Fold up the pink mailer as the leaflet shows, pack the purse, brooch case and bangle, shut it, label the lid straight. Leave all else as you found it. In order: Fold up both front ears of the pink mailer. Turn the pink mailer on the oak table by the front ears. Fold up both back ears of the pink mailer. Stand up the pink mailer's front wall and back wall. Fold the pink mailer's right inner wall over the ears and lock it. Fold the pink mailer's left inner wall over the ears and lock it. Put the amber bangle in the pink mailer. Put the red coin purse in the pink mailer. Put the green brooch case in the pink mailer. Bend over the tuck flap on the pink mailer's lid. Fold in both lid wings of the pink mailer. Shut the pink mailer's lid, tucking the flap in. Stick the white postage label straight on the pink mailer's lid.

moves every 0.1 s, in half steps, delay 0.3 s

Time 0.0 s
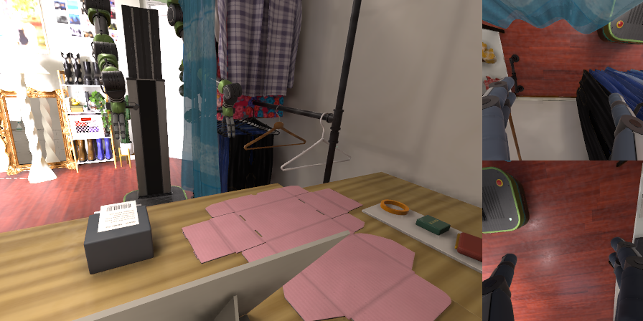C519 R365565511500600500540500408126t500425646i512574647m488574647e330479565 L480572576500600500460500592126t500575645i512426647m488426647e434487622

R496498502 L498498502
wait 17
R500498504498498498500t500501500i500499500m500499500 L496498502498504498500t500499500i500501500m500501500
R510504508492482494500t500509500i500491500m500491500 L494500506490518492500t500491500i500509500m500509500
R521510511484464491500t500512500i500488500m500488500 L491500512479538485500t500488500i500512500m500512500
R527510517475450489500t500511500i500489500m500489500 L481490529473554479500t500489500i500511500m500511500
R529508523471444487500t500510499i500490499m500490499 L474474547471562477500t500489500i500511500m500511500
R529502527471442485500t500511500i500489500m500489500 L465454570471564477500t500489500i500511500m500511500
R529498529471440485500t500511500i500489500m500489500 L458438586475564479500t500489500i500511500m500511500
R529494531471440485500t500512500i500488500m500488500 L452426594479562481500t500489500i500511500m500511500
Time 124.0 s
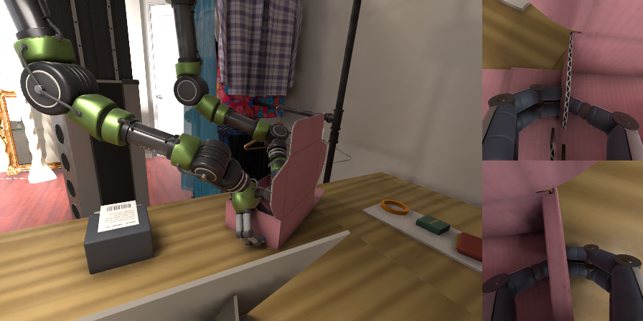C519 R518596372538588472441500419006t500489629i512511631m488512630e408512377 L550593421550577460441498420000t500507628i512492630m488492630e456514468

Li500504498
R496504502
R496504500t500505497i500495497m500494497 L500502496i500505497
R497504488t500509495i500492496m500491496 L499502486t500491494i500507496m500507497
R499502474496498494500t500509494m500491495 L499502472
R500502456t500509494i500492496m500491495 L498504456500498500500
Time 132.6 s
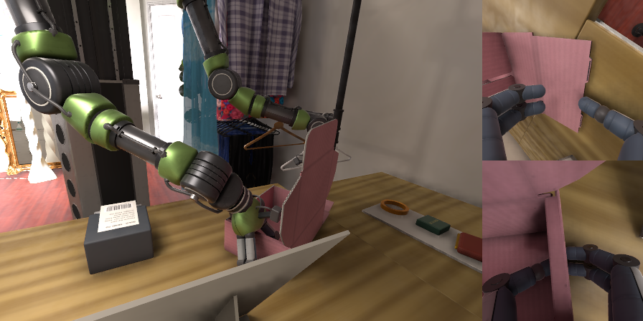C519 R519595349539588472443499418004t500490628i512510630m488511631e412510371 L563593432479583448553554566040t500529628i512471631m488471631e486507463

R498514498 L492500490
L490492490t500501503
L490486490
L492482490
L492480490t500497500
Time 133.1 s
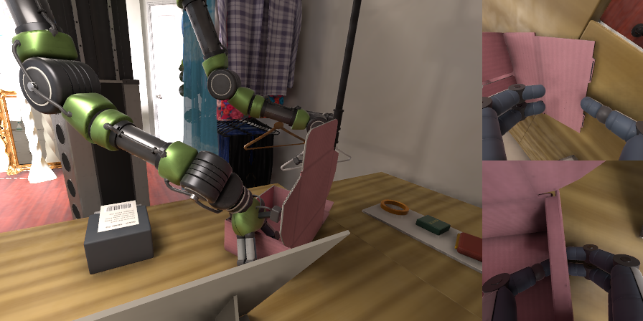C519 R519595349539588472443499418004t500490628i512510630m488511631e412510371 L563593432479583448553554566043t500531629i512471631m488471631e485507463

L492478490t500494499
L489474486t500493498
L487470483t500491498
L485466479t500490497
L483464477t500489497
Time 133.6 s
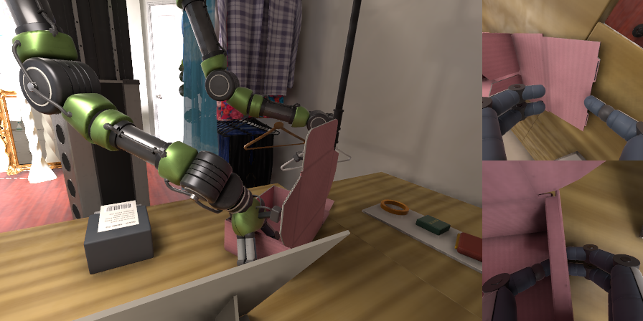C519 R519595349539588472443499418004t500490628i512510630m488511631e412510371 L562590431479583448553554566048t500536632i512471631m488471631e483508463

L477462469496500502500t500489497
L470462463494502504500t500489497
L464464456490502506500
L460468450488502511500t500491498
L458476446485502513500t500495500
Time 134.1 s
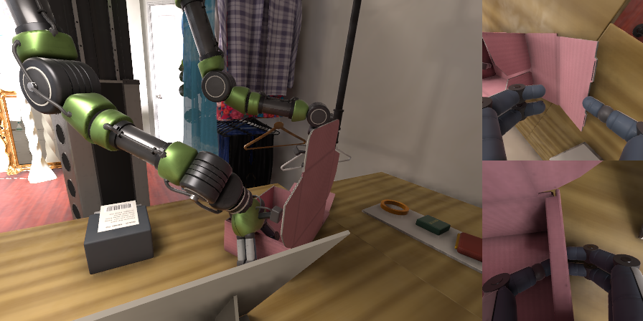C519 R519595348539588472443499418004t500490628i512511630m488511631e412510371 L561582429480583449553553566045t500533630i512471631m488471631e480509463

L458482448483502515500t500500502
L458492448481504515500t500504504
L460502450479504515500t500506504
L462518452479504515500t500508504
L466534457479502515500t500510505
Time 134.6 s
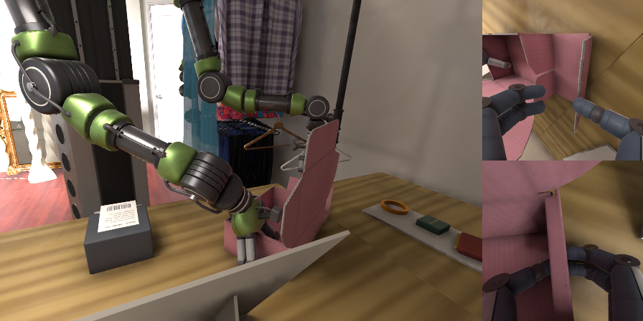C519 R519595348539588472443499418004t500490628i512511630m488511631e412510371 L555575420475579443551560561032t500521625i512471631m488471631e477510462

L473550469483502513500t500512505
R498514500496498494500 L481556479484502511500t500512504
L491540488t500507502
hold
L498510496498500502500
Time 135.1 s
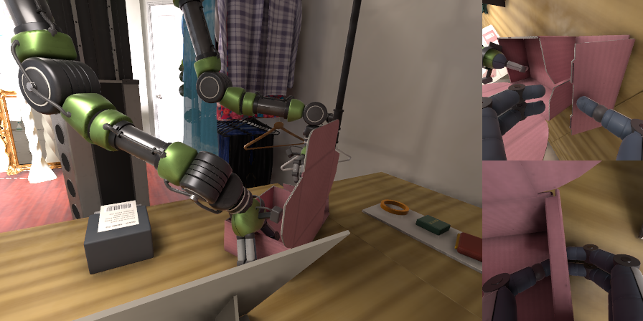C519 R519595348539588472443499418004t500490628i512511630m488511631e412510371 L548579411467568434547572552040t500528630i512471631m488471631e477510461

L498504498t500502500
Lt500501500
Lt500500499
hold
Lt500499499
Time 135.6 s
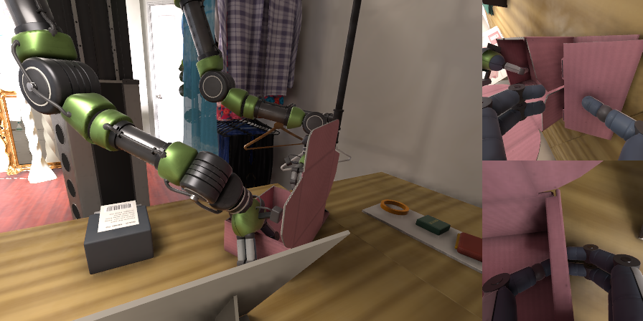C519 R519595348539588472444499417004t500490628i512511630m488511631e412510371 L547583410465564432545575548045t500533631i512471631m488471631e479509461

hold
L504510508t500498500
L515524519502500498500
L523532531508498494500t500499500
L528532539516496489500
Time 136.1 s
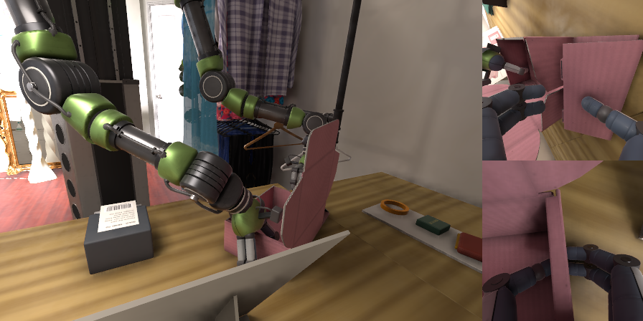C519 R519595348539588472444499417004t500490628i512511630m488511631e412510371 L547584410465564432545575548044t500532630i512471631m488471631e479509461

L526532537523494485500
L521538529529494481500
L511534516527496483500
L500522500
L494512490
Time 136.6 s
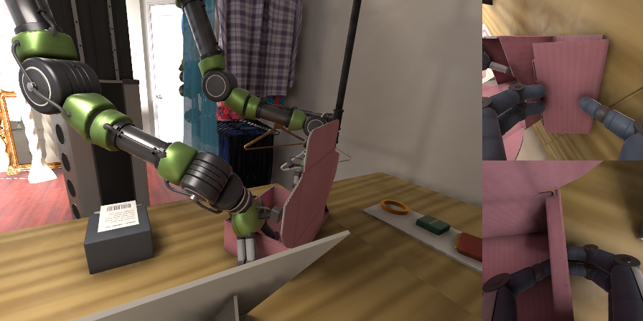C519 R519595348539588472444499417004t500490628i512511630m488511631e412510371 L552589416469570436547570554041t500529629i512471630m488471631e482509461

L489506484504500496500
L489504484i500500501
hold
Lt500502501
Li500498501
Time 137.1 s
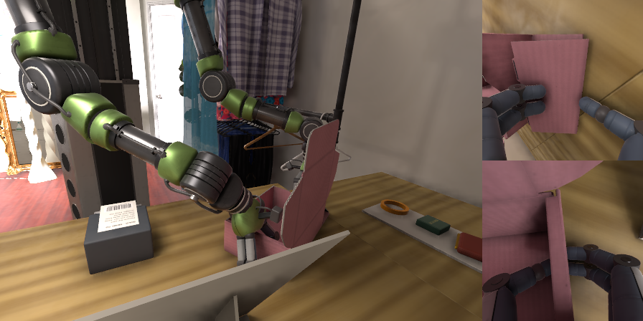C519 R519595348539588472444499417004t500490628i512511630m488511631e412510371 L553593417476579444551559562040t500529629i512472630m488471631e480509460

L496502494498500502500t500502502i500497502
L496498494496500504500
L496492494492500504500
L496490494492500506500
L496488496490502506500i500498501
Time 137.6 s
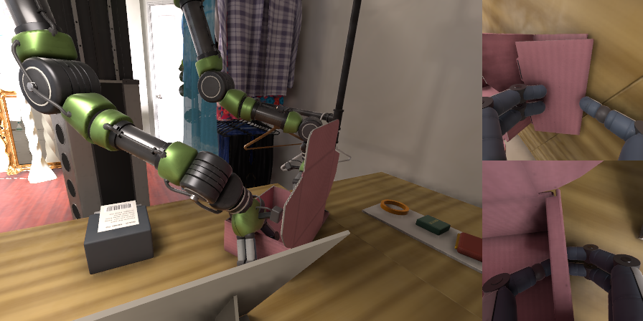C519 R519595348539588472444499417004t500490628i512511630m488511631e412510371 L552593416476580445551559563041t500530629i512472630m488471631e479509460

L496486496492502506500
L496482496490502506500i500502499m500501499
L496478494488502507500t500496498i500504498m500503499
L496474492484502509500
L494472492482504511500
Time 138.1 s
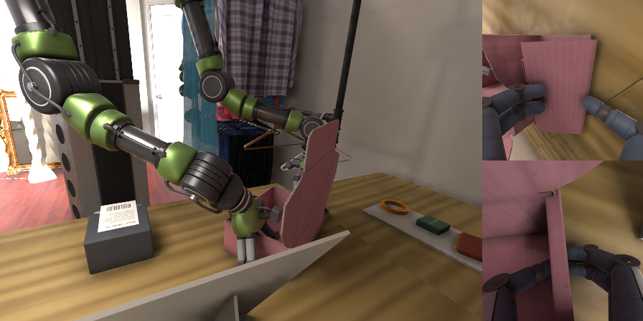C519 R519595348539588472444499417004t500490628i512511630m488511631e412510371 L552591416473576441550563560045t500534631i512471631m488471630e479509461

L491468488479504515500i500501500
L487462483473504519500
L479458471473504519500t500494498
L468456457477504515500
L459460444486504509500i500499500
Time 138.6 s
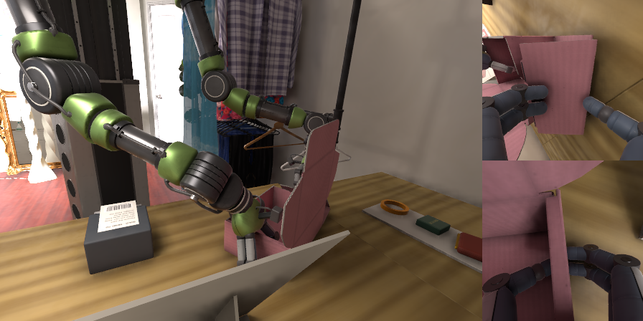C519 R519595348539588472444499417004t500490628i512511630m488511631e412510371 L552585416468568435546572552043t500534630i512474629m488474630e481509461

L451468432496502504500t500498502m500499501
L447482426506500498500i500499501
L445498426516498491500i500499501
L453510440516498491500t500511508i500497501m500498500
L466514461512498493500t500516510m500498500
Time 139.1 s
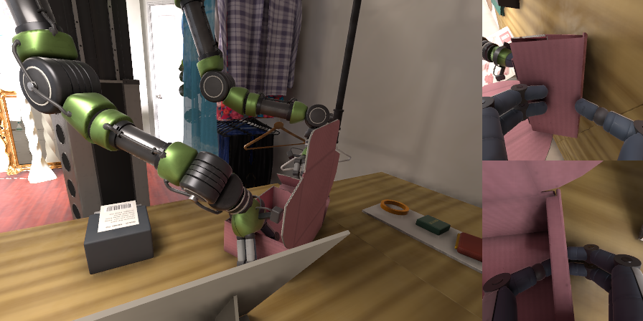C519 R519595348540588472444499417004t500491628i512511631m488512631e412510371 L548576409464561430543578545031t500522623i512474629m488474630e480509461

L479516481t500520511
Lt500524512
Lt500527512
Lt500529512
Lt500531511
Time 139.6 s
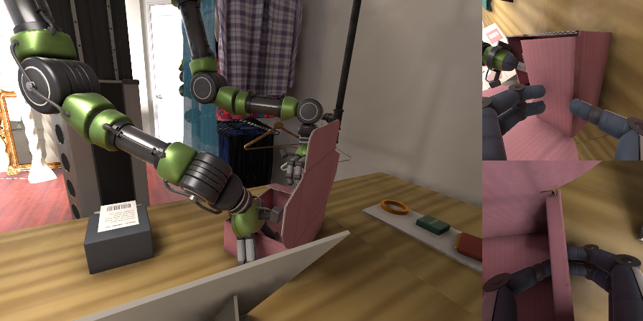C519 R519595348540587472444499417004t500491628i512511630m488512631e413510371 L542574400469569435547571552028t500516622i512471630m488472630e473511460

Lt500533511
Lt500535510
Lt500536510
Lt500537509
Lt500537509
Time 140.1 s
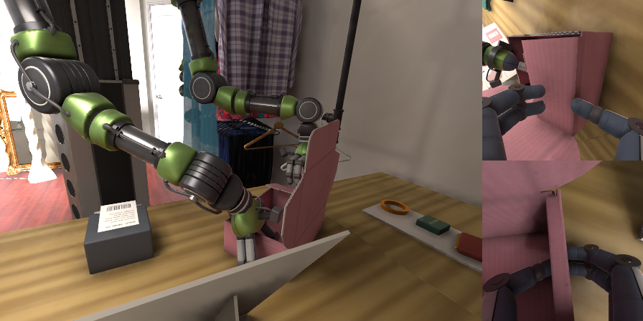C519 R519595348540587472444499417004t500491628i512511631m488512631e413510371 L542574400469570435548570553030t500519624i512471630m488471630e473511460

L496528504498500504500t500538508
L509530522504500500500
L522530543512498495500
L533528557518498491500
L535522559518496491500
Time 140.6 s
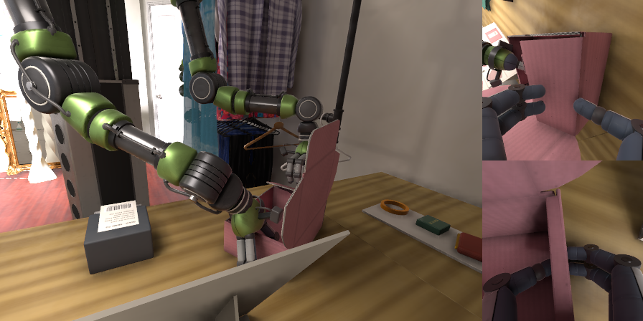C519 R519595348540587472444499417004t500491628i512511631m488512631e413510371 L542573401470570435548570553034t500522624i512471630m488471630e473511460

L534508555518496489500
L538486554518496489500t500514501
L543462560519496487500t500494498
L537456556518490489500t500494502i500492507m500492507
L524460535510472500500t500493502
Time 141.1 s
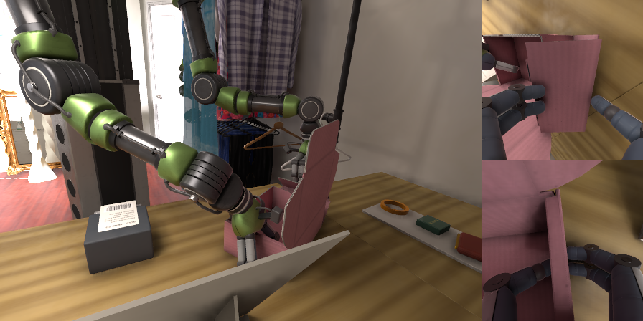C519 R519595348539588472444499417004t500491628i512511630m488512631e412510371 L549576412476580445551559563058t500547634i512471630m488471630e473511461

L509468514503450514500t500495502
L500476500495436522500
L496482494491430528500t500498500
L494488496489428531500
L492494498488428535500
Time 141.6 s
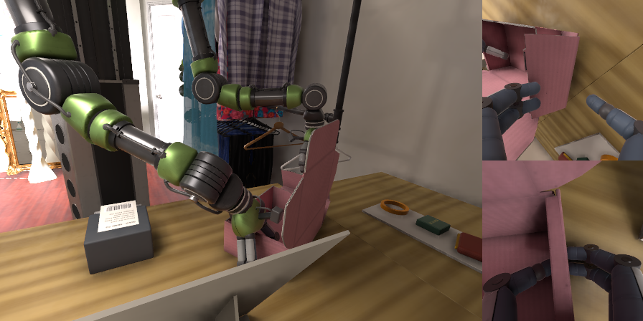C519 R519595348540588472444499417004t500491628i512511630m488512631e412510371 L555569420486584448539553575059t500539636i512463637m488464637e473511462

L492500502488430537500
L494504504486430537500
L496506506486432539500
L498510508486432541500
L500512510486434543500
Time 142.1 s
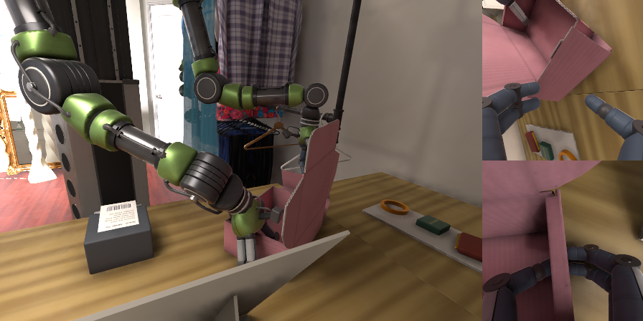C519 R519595348540588472444499417004t500491628i512511630m488512631e412510371 L554567419496578437489562577058t500538636i512463637m488463637e474511462

L503514512486434545500
L503516512486436545500
L505516512486436547500
L509516512486438549500
L511514512488438549500
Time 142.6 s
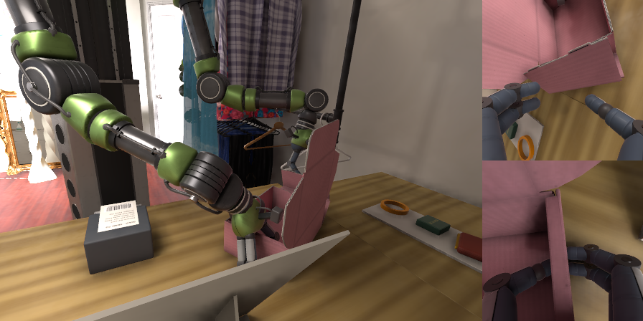C519 R519595348540588472444499417004t500491628i512511630m488512631e412510371 L554568421507571430440559554058t500538636i512463637m488463637e476510464

L515514513488438551500
L515514511490440550500
L517512511492440552500
L517508511494440552500
L517506511496440554500
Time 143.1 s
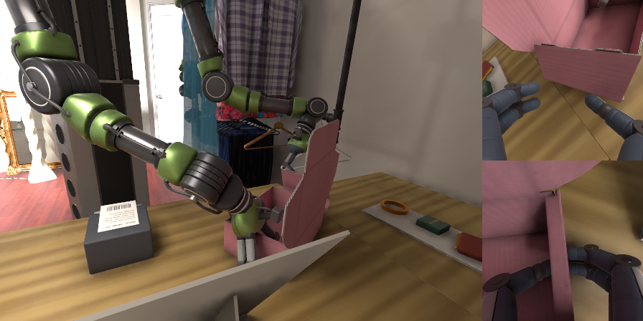C519 R519595348540588472444499417004t500491628i512511630m488512631e412510371 L556571423514568428409537517058t500538636i512463637m488463637e480509466

L516502509498442554500
L514498509501442556500
L510494510503444556500
L506490510505444558500
L502486510507444558500
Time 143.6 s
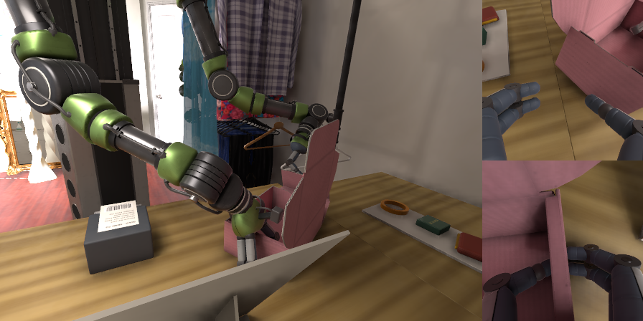C519 R519595348540588472444499417004t500491628i512511630m488512631e412510371 L560573425518572433403502477058t500538636i512463637m488463637e484508468

L496480510511444558500
L492480510510450554500
L492484506508466538500
hold
hold
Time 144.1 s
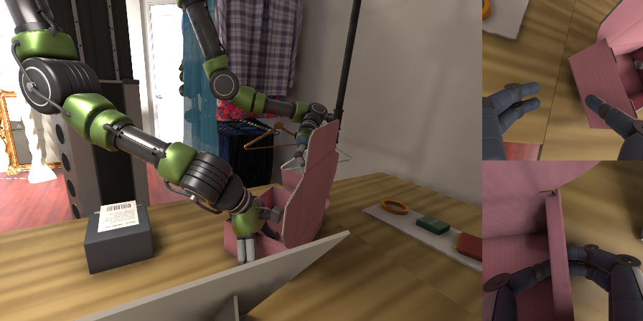C519 R519595348540588472444499417004t500491628i512511630m488512631e412510371 L561571427512580442424470442058t500538636i512463637m488463637e485508469

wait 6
L500500502
hold
hold
hold
L490522492494500504500
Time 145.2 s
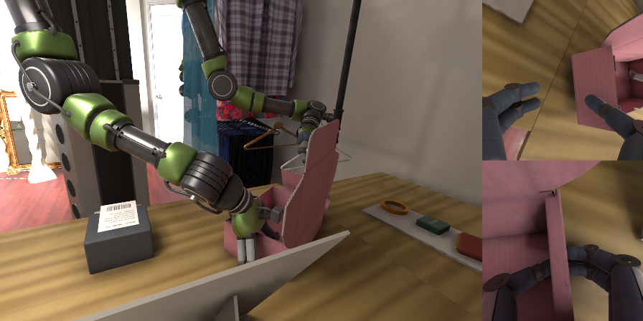C519 R519595348540588472444499417004t500491628i512511630m488512631e412510371 L560569428508583445436462434058t500538636i512463637m488463637e483508469

L479544485488502507500
L471558475484506511500
L468556465481508513500
L464538454481510513500
L460518446481510513500
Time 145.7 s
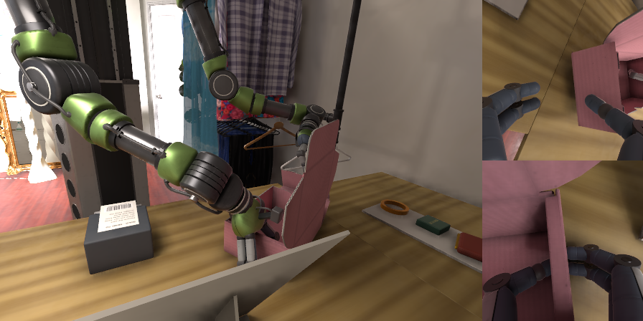C519 R519595348540588472444499417004t500491628i512511630m488512631e412510371 L558573427506581442436458435058t500538636i512463637m488463637e484508469

L455502440482510511500
L453494436484508511500
L453492434492504506500
L453492432498500500500t500499500
L455494432504498498500t500499499i500501499m500501499
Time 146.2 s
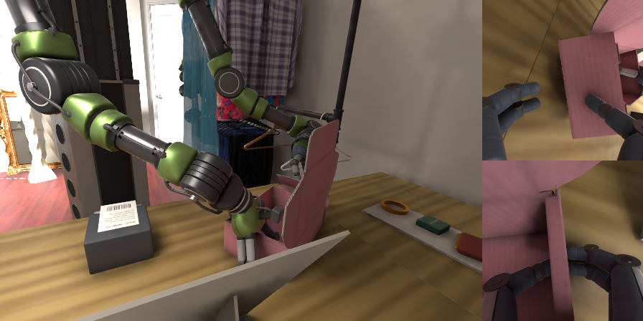C519 R519595348540588472444499417004t500491628i512511630m488512631e412510371 L551579417496573432436445446058t500538636i512463637m488463637e489506468

L457498432508496496500
L467504441516494493500t500497500i500502500m500502500
L478510455526490493500t500494498i500504499m500504499
L486516467534486490500t500491498i500507499m500506499
L493520474538484490500t500491497i500508498m500507498
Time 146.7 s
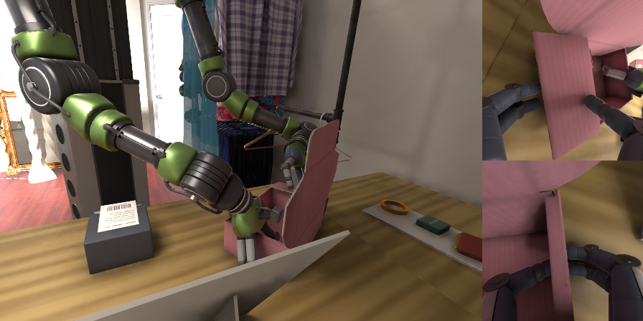C519 R519595348540588472444499417004t500491628i512511630m488512631e412510371 L543578404495574432437446445056t500537635i512463637m488464637e481509464

L497522482540486490500t500497499i500504499m500503499
L501524488542486492500t500503500i500499499m500499499
L504524492542488492500t500504500m500498499
L506522494540488492500
L508514494530492495500t500500499i500500499
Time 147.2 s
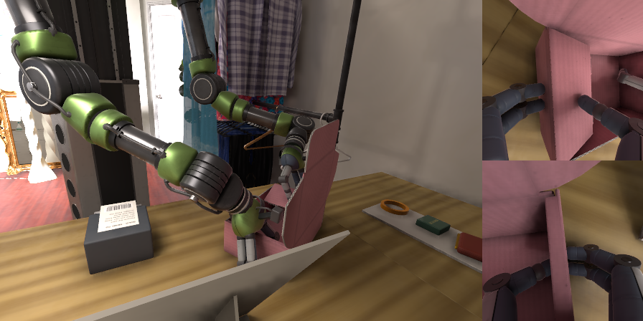C519 R519595348540588472444499417004t500491628i512511630m488512631e412510371 L541581399505587451439464429041t500528633i512470635m488470635e471511463

L510508494516494495500
L514508493504498492500
L516510495497498486500m500501499
L516514495493500484500i500501499
L514516495491498482500t500499499
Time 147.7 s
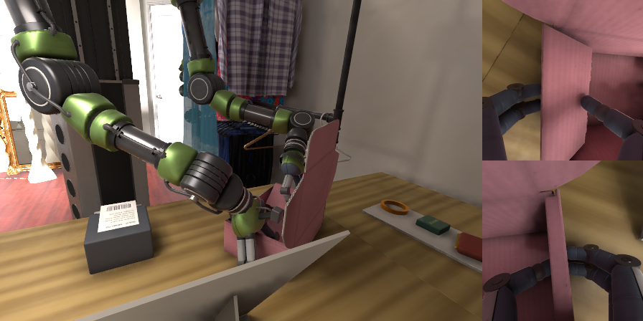C519 R519595348540588472444499417004t500491628i512511630m488512631e412510371 L542585398511595471443482420047t500531632i512468634m488468634e470512461

L514518495489498480500
L516518493489498480500
L516516493489500480500t500498499m500500499
L516516493489500480500i500501499
L514516493489500480500
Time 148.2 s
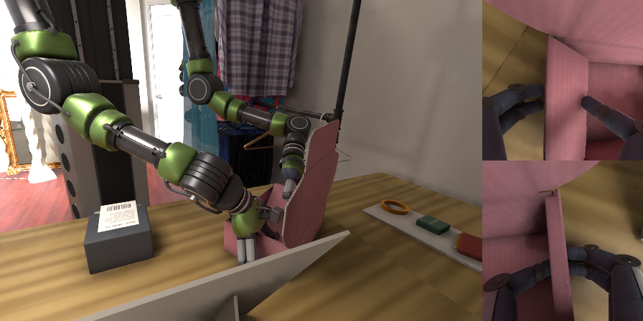C519 R519595348540588472444499417004t500491628i512511630m488512631e412510371 L546587397521592467442484420046t500532631i512469633m488469633e469512461

L514514493489498480500t500497498i500503497m500503497
L510510496t500497497
L506506498496500492500t500496498i500503498m500504498
Lt500495498i500503499m500504499
Li500503499
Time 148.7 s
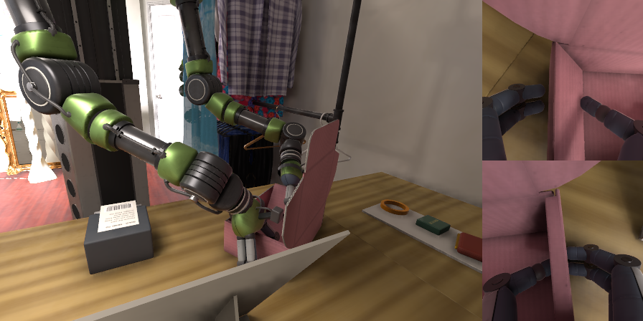C519 R519595348540588472444499417004t500491628i512511630m488512631e412510371 L549590395533586460440486421042t500530630i512471631m488470631e468512462

Lt500495499i500503500m500503500
Lt500495499i500503500m500503500
Lt500494498i500504499m500503499
Lt500494498i500504499m500504499
Lt500493498i500504499m500504499
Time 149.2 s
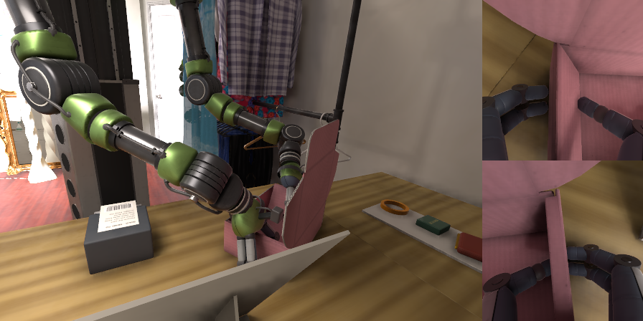C519 R519595348540588472444499417004t500491628i512511630m488512631e412510371 L549591395535584459440487421034t500526628i512475630m488475630e467512462

Li500504499m500505499
hold
Li500504499
Lt500494498
Lt500495498
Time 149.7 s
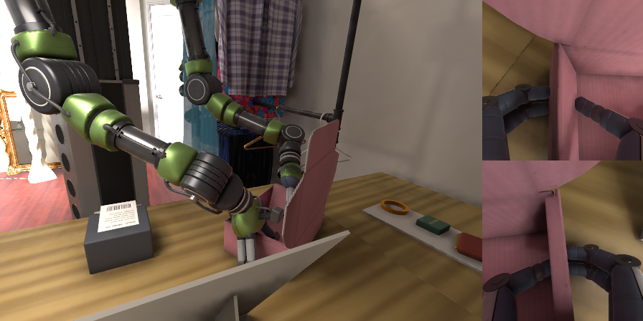C519 R519595348540588472444499417004t500491628i512511630m488512631e412510371 L549591395535584459440487421027t500522628i512478629m488478629e467512462

L500508502502498498500t500496499i500503500m500503500
L500518502506496496500t500497499i500502500
L500528504508494496500t500498500m500502500
L502536504508496496500
L502540504506496498500i500501500m500501500
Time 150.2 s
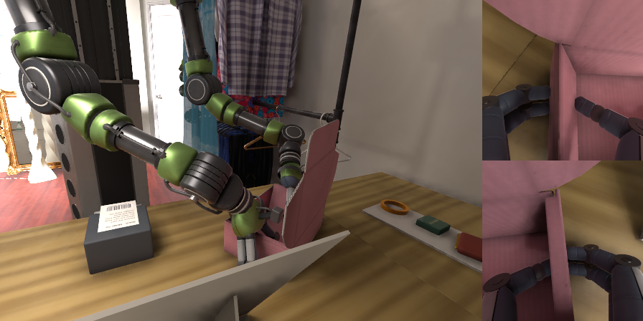C519 R519595348540588472444499417004t500491628i512511630m488512631e412510371 L550591395535584460440487421026t500522628i512479629m488479629e467512462

L500542506506496498500
L500542504t500499500
hold
Lt500498500
hold
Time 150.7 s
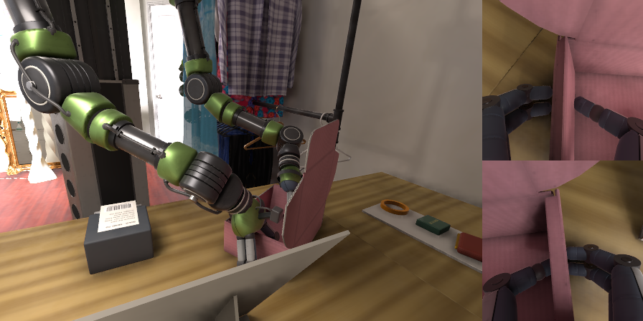C519 R519595348540587472444500417004t500490628i512511630m488511631e413510371 L550594396538586466443493418024t500521628i512480629m488480630e468512461

hold
Li500501500m500501500
hold
hold
Lt500499500
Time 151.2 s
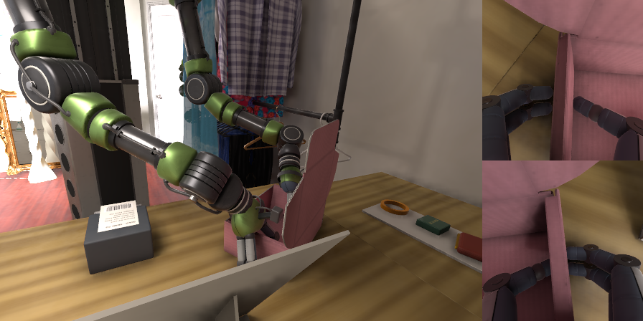C519 R519595348540587472444500417004t500490628i512511630m488511631e413510371 L550594396537588469444494418023t500520628i512480629m488480629e468512461

L502534500t500496499i500502500m500502500
L504526502496500492500t500491496i500506498m500506498
L506516506498498492500t500486492i500510496m500510496
L506506508502498490500i500510496m500510496
L506498508502498492500t500489494i500511496m500511496
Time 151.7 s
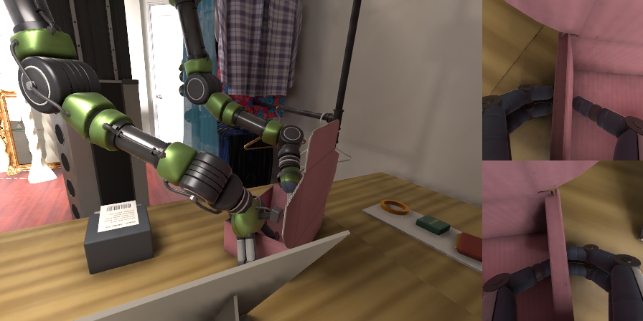C519 R519595348540587472444500417004t500490628i512511630m488511631e413510371 L550594396537588469444494418020t500519628i512481629m488481629e468512461

L506496506t500491495i500510496m500510496
Lt500491496i500510496m500510496
R496514502 L504498504496500496500t500490495
L502498502t500490495i500510496m500509496
Lt500489494m500509496
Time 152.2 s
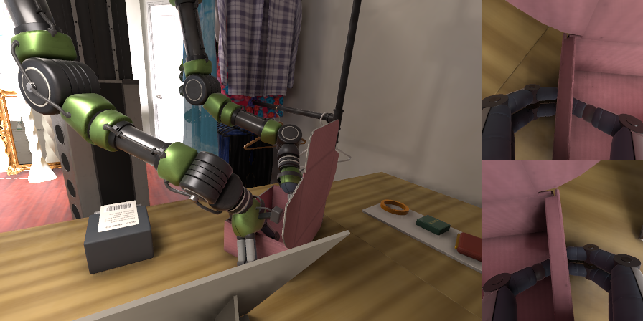C519 R519595348540588472444499417004t500491628i512511630m488511631e412510371 L551594397540588473445499416006t500511625i512488629m488488629e466512461

Li500510495m500510495
hold
Lt500488493
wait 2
L502498502500500498500t500490493m500509495
L502498502502498498500t500493496i500507497m500507497
L502502502500498496500t500495498i500505498m500505498
L502506502498500494500t500496498i500504498m500504498
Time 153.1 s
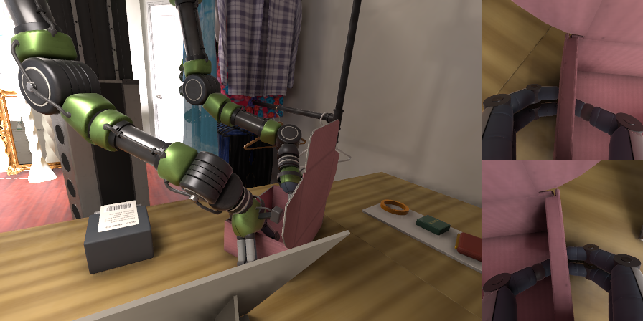C519 R519595348540588472444499417004t500491628i512511630m488511631e412510371 L551594397541587473446499416004t500510627i512489630m488489630e466512462

L500512502t500497499i500503499m500503499
L500520502498500494500t500498499i500502499m500502499
L500526502
L500532502498500496500m500501499
L498538502t500499500i500501499
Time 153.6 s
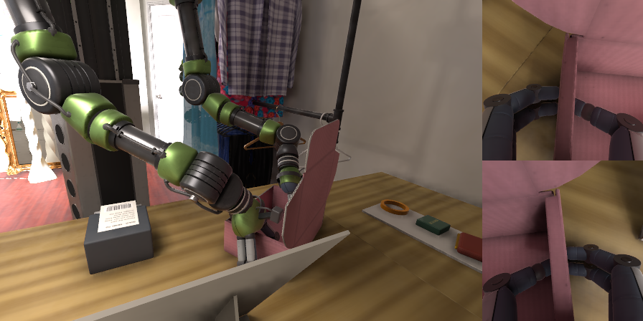C519 R519595348540588472444499417004t500491628i512511630m488511631e413510371 L551594397542587473446500416005t500511627i512489630m488489630e465512462

L498542502i500501500
hold
L498538502t500499500m500501500
hold
Lt500499500
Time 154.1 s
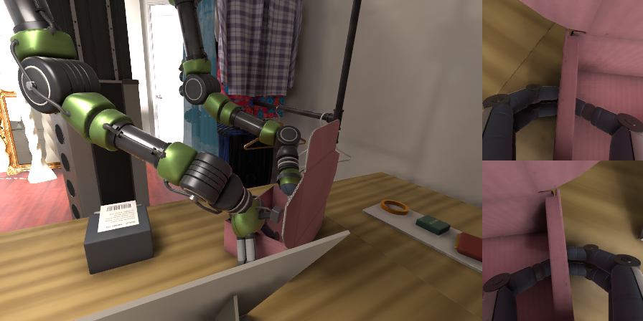C519 R519595348540587472444499417004t500490628i512511630m488511631e413510371 L551595397542587474446501416006t500511627i512488630m488488629e467512461

hold
hold
hold
R498508502t500509494i500491495m500490495 L498516502t500497499i500503499m500503499
R496500502t500508495i500492496m500492496 L498500502
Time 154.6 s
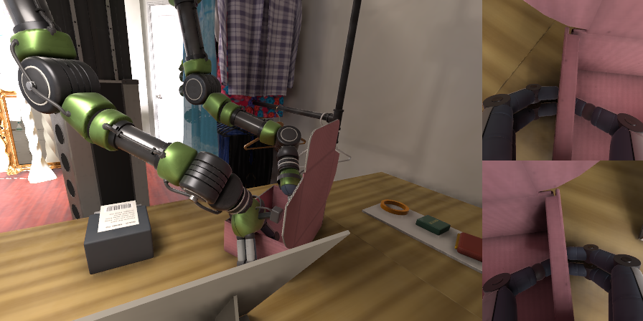C519 R519595348540587472444499417004t500490628i512511630m488511631e413510371 L551595398542588475447501415006t500512628i512488630m488488630e467512461

Rt500507496i500493497 L498496502492502492500t500496499
Rt500506496i500494497m500493496 Lt500496498i500503498m500503499
Rt500506497m500494497 L498498502i500504498
Rt500505497 Lm500504498
Ri500495497
